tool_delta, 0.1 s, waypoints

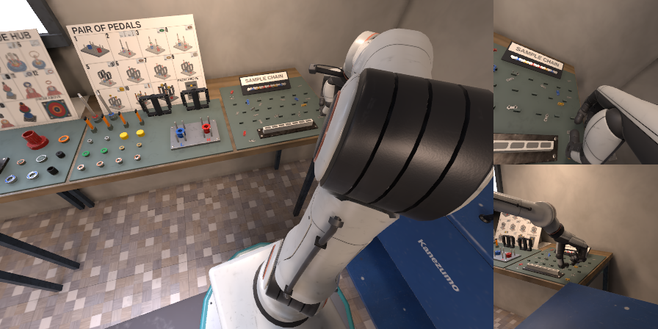R 269 467 629, -5 100 4, 20 -3 98, 4, tips 24 48 155, 25 85 157, 9 62 105, -14 57 93, -31 55 84. Base. Camera 510, -1 78 62, 100 1 0

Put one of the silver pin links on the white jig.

R486508506499499505499t500500500i500499500m500500500r500500500l501501499 B500500500
